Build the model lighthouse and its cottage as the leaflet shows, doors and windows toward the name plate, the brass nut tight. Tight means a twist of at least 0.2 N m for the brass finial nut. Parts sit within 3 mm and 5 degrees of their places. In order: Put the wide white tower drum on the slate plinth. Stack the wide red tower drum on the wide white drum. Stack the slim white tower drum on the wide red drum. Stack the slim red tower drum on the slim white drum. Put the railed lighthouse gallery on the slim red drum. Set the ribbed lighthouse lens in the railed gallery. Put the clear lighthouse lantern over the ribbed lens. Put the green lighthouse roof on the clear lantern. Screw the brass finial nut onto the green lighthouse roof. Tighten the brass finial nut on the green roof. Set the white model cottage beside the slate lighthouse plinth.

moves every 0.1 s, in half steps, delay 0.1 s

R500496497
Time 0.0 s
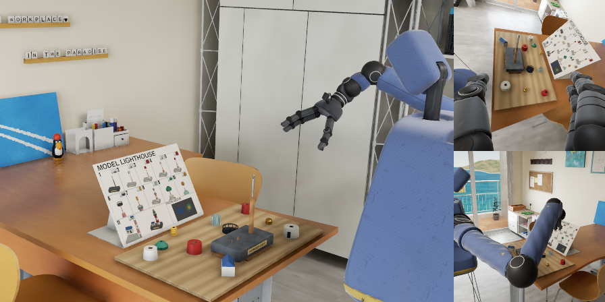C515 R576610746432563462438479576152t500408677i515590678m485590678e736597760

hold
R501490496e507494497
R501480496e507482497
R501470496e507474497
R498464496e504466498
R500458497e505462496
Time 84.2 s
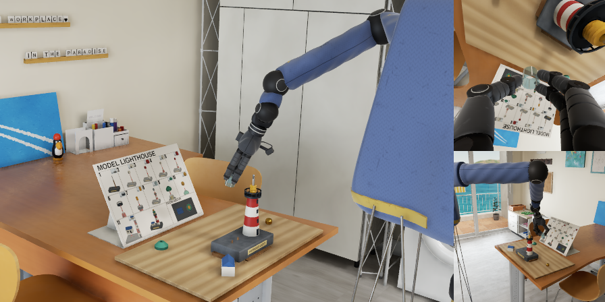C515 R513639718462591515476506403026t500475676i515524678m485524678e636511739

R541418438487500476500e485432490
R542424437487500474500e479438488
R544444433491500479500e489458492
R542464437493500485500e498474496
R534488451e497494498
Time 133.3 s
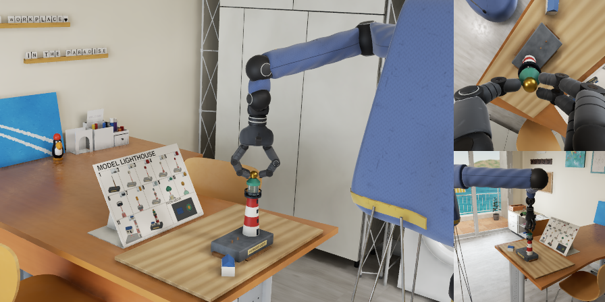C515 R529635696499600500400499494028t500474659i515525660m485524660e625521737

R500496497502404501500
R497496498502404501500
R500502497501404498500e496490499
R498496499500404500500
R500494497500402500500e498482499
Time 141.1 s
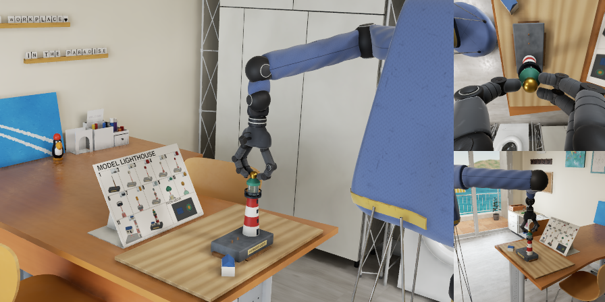C515 R529636696500600501426499568028t500474659i515525661m485525660e625522737

R501498498500420500500e500484500
R501498498500412500500
R503496500500406500500e498482499
R500496500502404501500
R500498497502404501500e498484499
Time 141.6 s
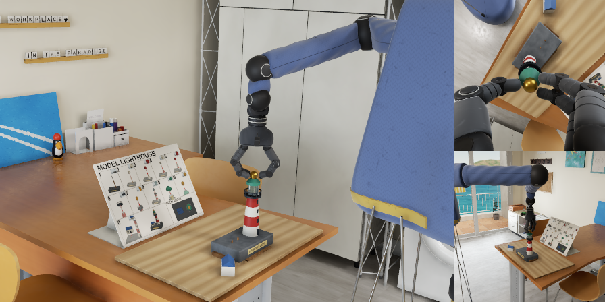C515 R529635696500600500400500501028t500474659i515525661m485525660e624516737

R500498497500404500500
R498496499500404500500e492478497
R498496499500404500500
R500496497502404501500
R501498496502404501500e493484495
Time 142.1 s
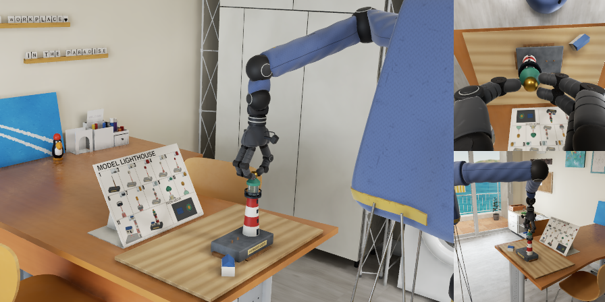C515 R529635697500600500437500422028t500474659i515525661m485525660e622510736

R498496499502402501500
R498496496500404500500
R500496497500410500500
R500498497502412501500
R500498497502408501500
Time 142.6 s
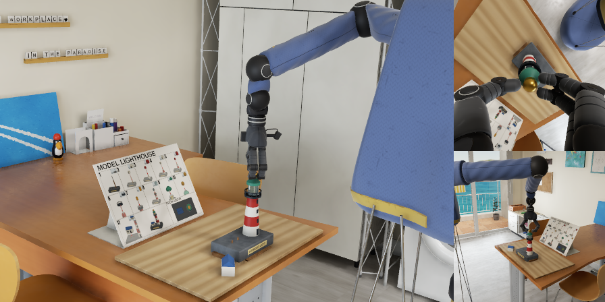C515 R529635697500600500521500402028t500474659i515525661m485525660e620505735

R498496496502406501500t500503500i500497500m500497500
R498496496502404501500t500505500i500494500m500495500
R499496494500404500500t500505500m500495500
R499498494500404500500i500494500m500495500e492476494
R501496496502404501500t500498500i500494500m500495500
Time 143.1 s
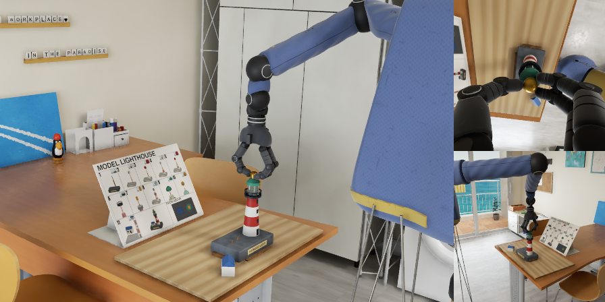C515 R528635697499600500589501454020t500478659i515520661m485521660e618501734

R501496496502422501500i500499500m500495500
R501498496500460500500t500500499i500499499m500499499
R500498497500506500500t500504498i500497497m500498498
R498498499500556500500t500507497i500495497m500497497
R500496500500586500500t500505498m500497498e510524507
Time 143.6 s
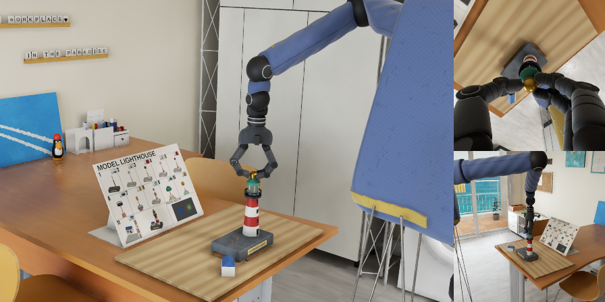C515 R528635696499600500600501501017t500478658i515517660m485517660e617497733

R501496498500596500500t500504498i500495498m500496498
R501496498500596500500t500505498m500495498e508524506
R501496498498596499500
R501496498498596499500t500507498i500494498m500494498
R501496498500598500500t500507497i500493497e507528505
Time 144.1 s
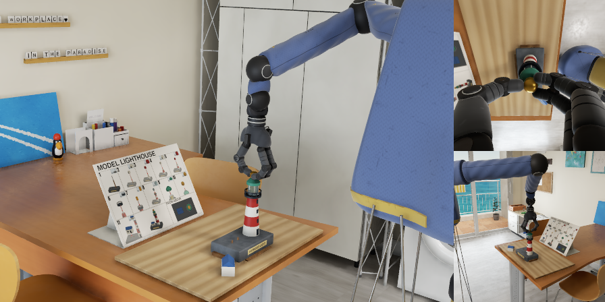C515 R528635697499600500567501426014t500480658i515516660m485516659e619503735

R502496497501598498500
R502496497498596499500e509522504
R502496497498596499500
R502496497500596500500
R502496497500596500500e509522504
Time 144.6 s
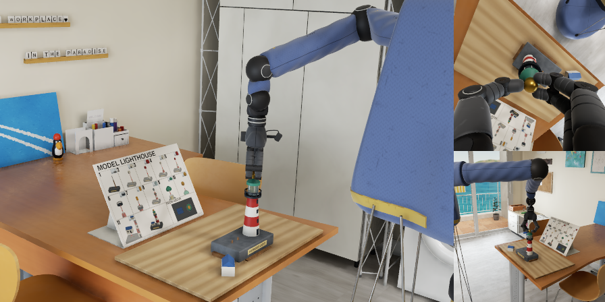C515 R529635697500600500483500401013t500480658i515516660m485516660e622509736

R501496496500596500500
R501496496500596500500
R501496496498596499500e508522503
R501496496498596499500
R501496496500596500500
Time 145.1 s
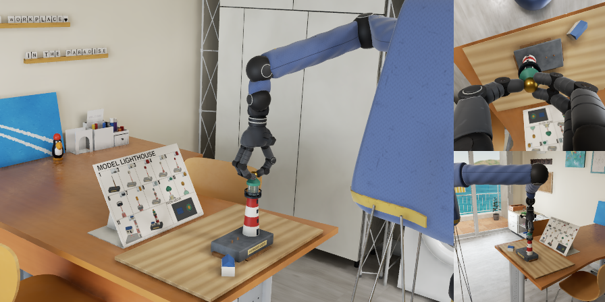C515 R529635697499600500412500452013t500480658i515516660m485516660e624515737

R501496496500596500500
R500494497500596500500
R500496497500598500500
R498496496500598500500
R500496497500578500500e497500500
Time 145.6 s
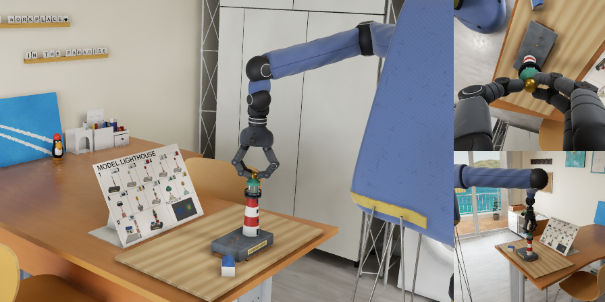C515 R529635696499600501408499539013t500480658i515516660m485516660e625522737

R500496497500540500500
R500494497500512500500
hold
hold
Rt500504498i500497498m500497498
Rt500501500i500499500m500499500
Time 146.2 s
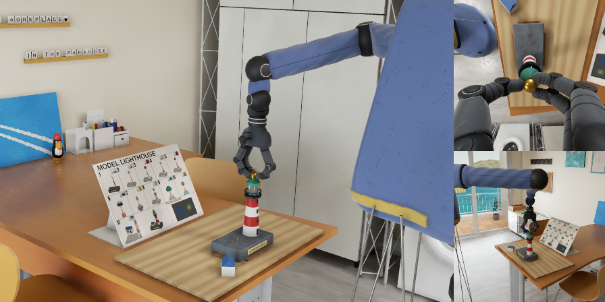C515 R529635696499600501428499569014t500479658i515516661m485516660e625522737

Rt500499500i500501500m500501500
Rt500497500i500503500m500503500
Rt500496499i500504499m500504499
Rt500494499i500508499m500507499
R500498497t500496500i500508499m500506500
Rt500499501i500505500
Ri500501500
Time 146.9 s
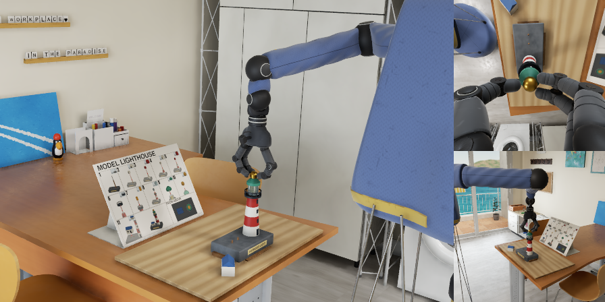C515 R529635696499600501428499569028t500473658i515524660m485523660e625522737

hold
Rt500501500
Re503490500
R501496498500484500500
R501496498500450500500e494460498
R501498498500424500500
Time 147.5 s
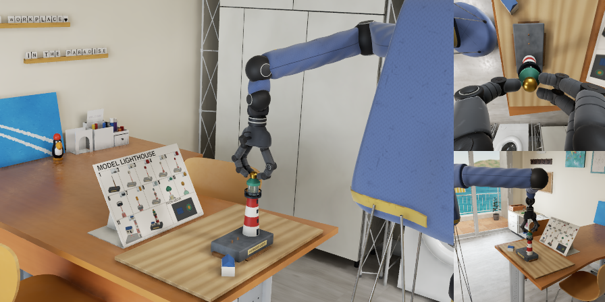C515 R529635696499600500425499566028t500474659i515525660m485524660e625521737

R498496499502412501500e492468497
R501498498500406500500
R500496500500404500500
R501498498500404500500e495486497
R497494498502402501500
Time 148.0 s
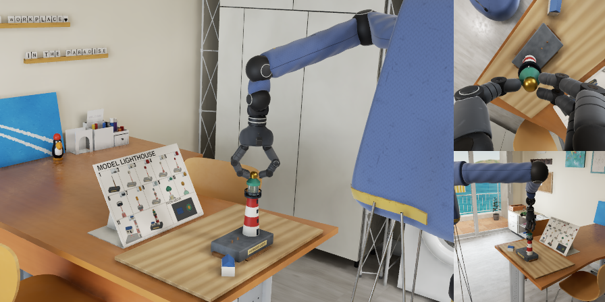C515 R529636697500600500400500491028t500474659i515525660m485524660e623512737

R498496496502402501500e495478497
R498496496502404501500
R500498497500406500500
R500496497500410500500
R500498497500410500500
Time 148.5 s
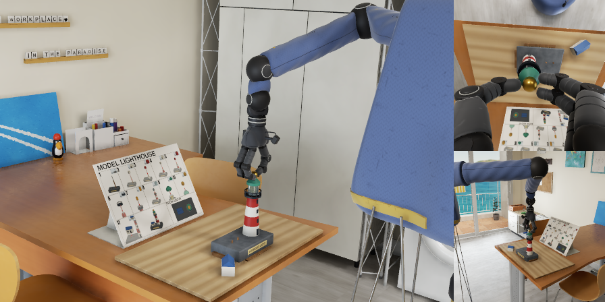C515 R529635697499600500445500416028t500474659i515525660m485524660e621506735

R498498496502406501500
R498496496502404501500
R498496496502404501500
R498496496502404501500t500502500i500498500m500498500e487482494
R501498496502404501500t500505500i500495500m500495500
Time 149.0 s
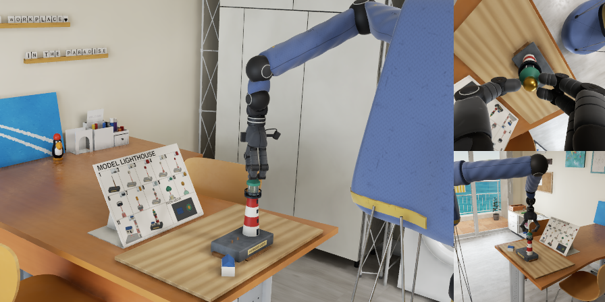C515 R528635697499600500529501404028t500474659i515525660m485524660e619503735

R501498496500404500500
R501498496500404500500t500504500i500495500m500495500e490476493
R499496494502402501500t500498500i500495500m500495500
R502496494502414501500i500499500m500495500
R501498496500452500500t500500499m500499500
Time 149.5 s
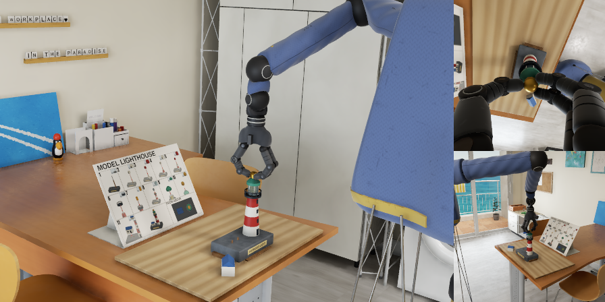C515 R528635696499600500593501464018t500478659i515519660m485518660e616496732

R501502498500496500500t500506497i500495497m500497498
R500502500500546500500t500512495i500491496m500494496e502518504
R500500500500582500500t500509496
R500498500500596500500t500508496
R501498498500598500500t500509496i500493497m500494497e510530507
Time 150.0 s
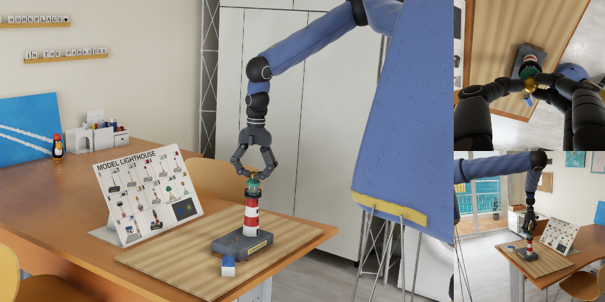C515 R528636697499600500589501455013t500480657i515517659m485515659e616497733

R501496496500598500500t500510495i500493497m500492496
R500496497500598500500t500510494m500491496e508528506
R500496497498598499500
R500496497500598500500e507526505
R500494497500598500500
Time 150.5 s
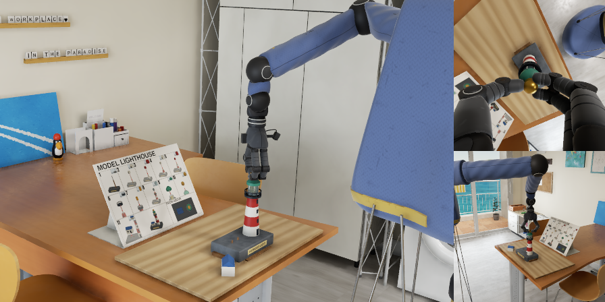C515 R529636697499600500519500402012t500481658i515514658m485516659e620504735

R498496496500600500500
R497496498500600500500i500497498m500488494e503524502
R497496498500598497500t500513494i500497499m500484493
R497496498500598497500
R498496499500600500500e506520502
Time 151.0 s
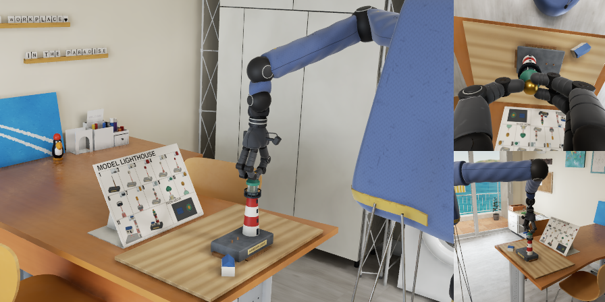C515 R529636697499600500435500424011t500481657i515511658m485519659e622510736

R498496499500598500500
R500496500498598499500
R500496500500598497500e505522503
R502496501500598497500
R500496503498598499500
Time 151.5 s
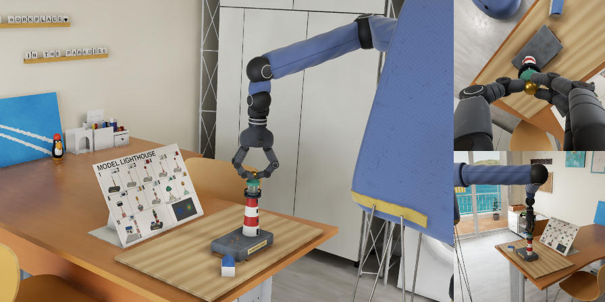C515 R529636696499600501400499505011t500482658i515511659m485519660e623516737

R500496503500598500500e509520504
R500496503500578500500
R503496502498538499500
R502496504498512499500t500513492i500500499m500483492
hold
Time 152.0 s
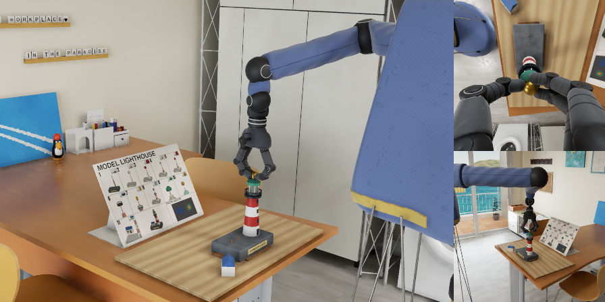C515 R529636696499600501427499568010t500481658i515509658m485519660e624520737

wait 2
Rt500507496i500501500m500491496
Rt500499500i500501500m500499500
Rt500498500i500502500m500501500
Rt500498500i500503500m500502500
Rt500497500i500505500m500503500
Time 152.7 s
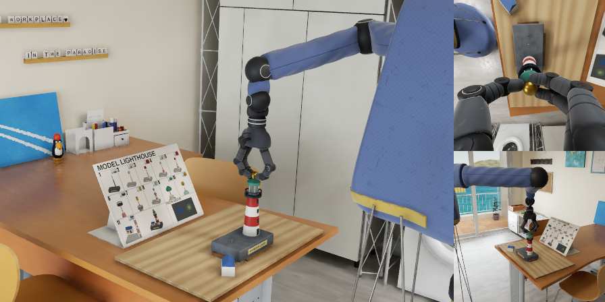C515 R529636696499600501428499569013t500479659i515509658m485520660e624520737

Rt500494500i500512501m500507500
Rt500494500i500514501m500504500
Rt500496500i500513501m500501500
R501496496t500500499i500507501m500499500
Rt500502500i500501500
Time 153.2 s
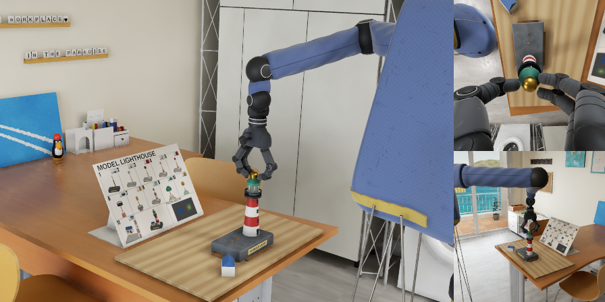C515 R529636697499600500428499569031t500472659i515526660m485525660e625520737

Ri500498500
hold
R500498497500480500500
R501498498500446500500e498490499
R501496498500420500500
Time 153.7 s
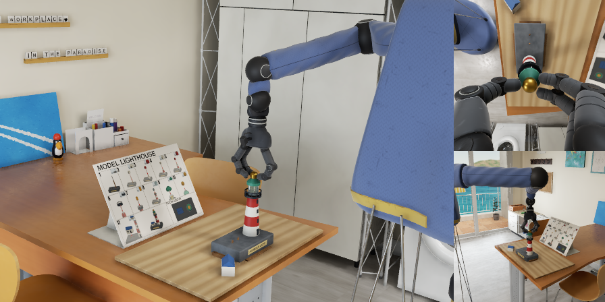C515 R529636696499600500421499561028t500474659i515525660m485524660e625520737

R501496498502412501500
R500496497502414501500e498484499
R498498499502414501500
R498498499500432500500
R500496497500466500500
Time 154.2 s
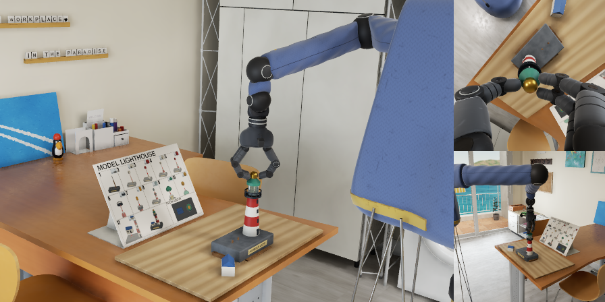C515 R529636697499600501401499486028t500474659i515525660m485524660e624515737

hold
hold
Rt500504500i500495500m500495500
R500496497
Rt500504500i500495500m500495500
Rt500503500i500495500m500495500
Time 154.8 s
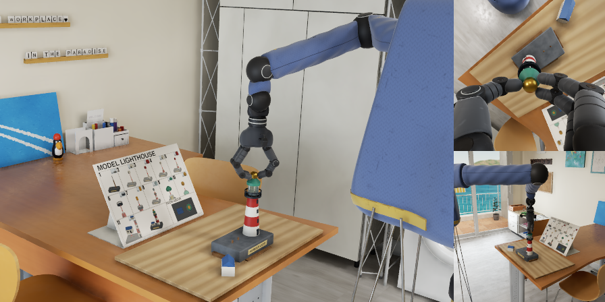C515 R529636697499600500402499478022t500477659i515522660m485521660e623515737

Rt500498499i500495500m500495500
Rt500498499i500495500m500495500
Ri500501500m500495500
Rm500495500
Rt500506498i500496498m500497498
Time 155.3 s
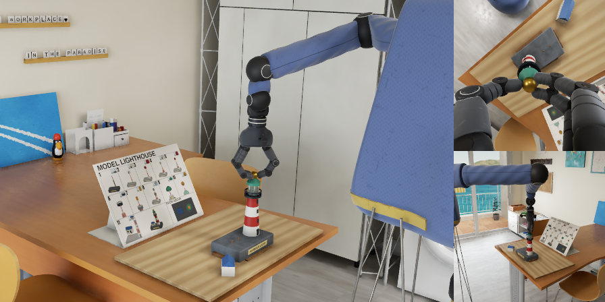C515 R529636697499600500402499478017t500476658i515518660m485514660e623515737

Rt500510496i500491496m500495496
Rt500507498i500494498m500497497
Rt500506497i500494497m500495497
Rt500507497i500493497m500494497
Rt500508496i500492496
Rt500509496i500491496m500492496
Rt500510495i500490496
Rt500511495i500489496m500491496
Rt500513494i500488495m500491495
Ri500488494m500490495
Rt500513493
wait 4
R499496494501506498500
R499496494501536498500e496496499
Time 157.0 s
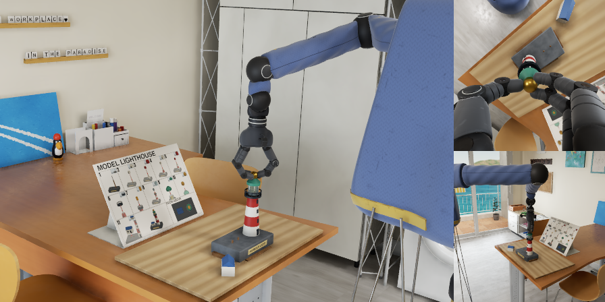C515 R529636697499600500402499479012t500480658i515516660m485512660e624515737

R499496494500568500500e498482499
R502494494500584500500
R501494496500588500500e502506501
R501494496500588500500
R501496498498584499500i500493495m500485493
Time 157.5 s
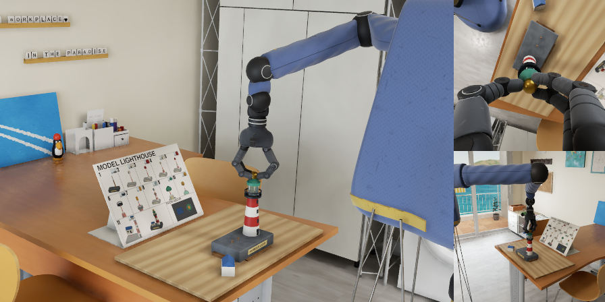C515 R529636696499600501406499535012t500479658i515512659m485516660e623513737

R503496500498554499500i500496497
hold
hold
hold
Rt500507496i500499499m500491496
Rt500499500i500500499m500499500
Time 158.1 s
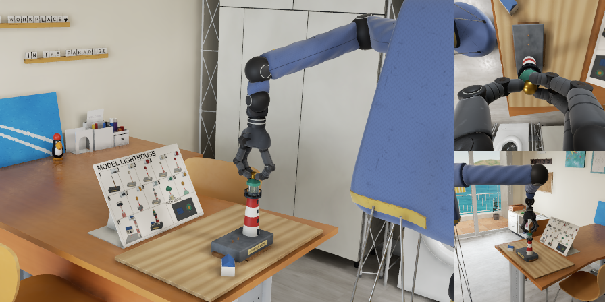C515 R528636696499600501427499568011t500480658i515509659m485518661e623516737

Rt500498500i500502500m500501500
Rt500497500i500503500m500502500
Rt500496500i500504500m500503500
Rt500492501i500511499m500507499
Rt500492500i500514499m500508499
Rt500496500i500517500m500506499
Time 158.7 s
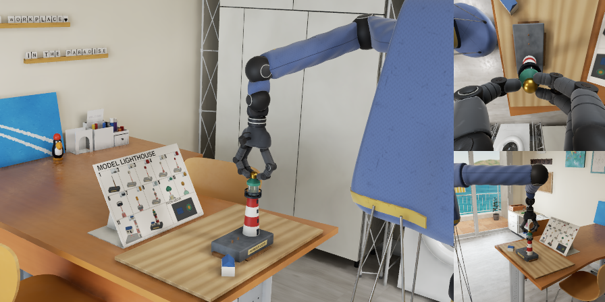C515 R529636696500600501428499569026t500473659i515518659m485524661e623516737

Ri500510501m500502500
Rt500501500i500503501
Ri500498501
hold
hold
hold
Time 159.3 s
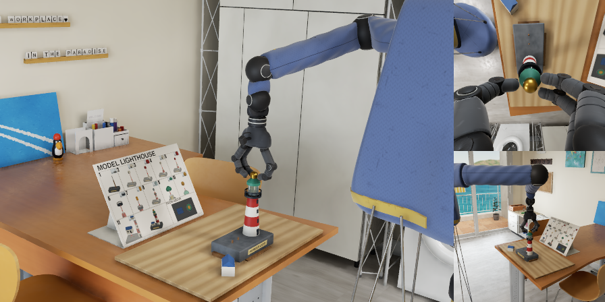C515 R529636696500600500427500569034t500471659i515528660m485527660e623516737

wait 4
R486494488t500493501i500508501m500508501
R468494475499498502500
R447502458497488505500t500494501
R433514446491476509500e454522485
R432524437486466510500e458526487
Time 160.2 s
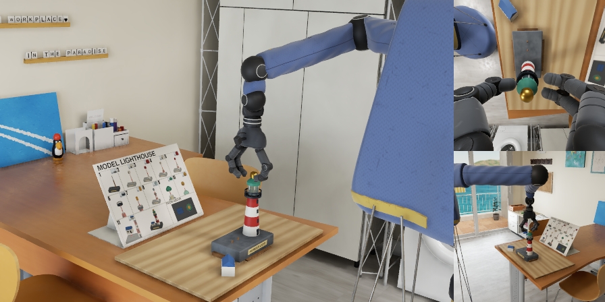C515 R523636692498600499425499566047t500464660i515534661m485534661e618517735

R439532433483460510500
R451540427482458512500
R465550422480458511500
R479554419479458510500e481552489
R490558420479458509500e479552488
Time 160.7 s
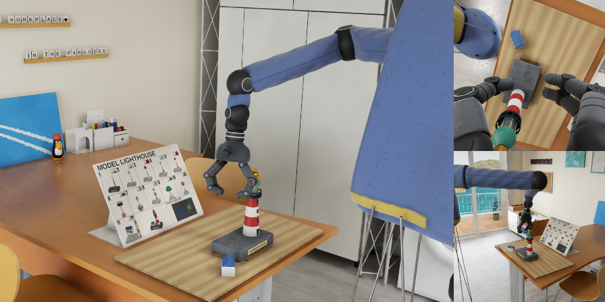C515 R508646673494598482406501535049t500463660i515535661m485535661e606527731

R501564422478460507500e476554486
R507570427481462503500e475556483
R511572432486474502500e478556482
R512574435492486501500e479560481
R510572448496494502500e485558482
